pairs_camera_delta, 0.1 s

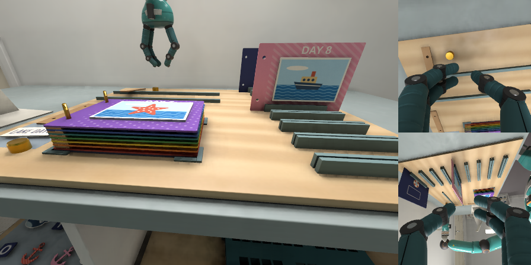R 379 -221 182, -68 58 44, -23 40 -89, 28, tips 0 -23 146, 12 22 146, -12 22 146. L -113 -216 498, 0 91 42, 96 11 -24, 18, tips 0 18 145, 12 -17 146, -12 -17 146. Base. Head 13 25. Camera 897, 0 -91 -42

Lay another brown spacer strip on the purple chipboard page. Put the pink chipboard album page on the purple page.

R: position x=-14 y=+1 z=+14 rotation rx=+0.0 ry=-1.8 rz=-0.8 grip=+1 thumb thumb_x=+0 thumb_y=+0 thumb_z=+0 index index_x=+0 index_y=+0 index_z=+0 middle middle_x=+0 middle_y=+0 middle_z=+0 | L: position x=-23 y=+3 z=-5 rotation rx=+0.0 ry=-2.3 rz=-1.1 grip=+1 thumb thumb_x=+0 thumb_y=+0 thumb_z=+0 index index_x=+0 index_y=+0 index_z=+0 middle middle_x=+0 middle_y=+0 middle_z=+0 | base forward=+0 left=+0 turn_left=+0.0
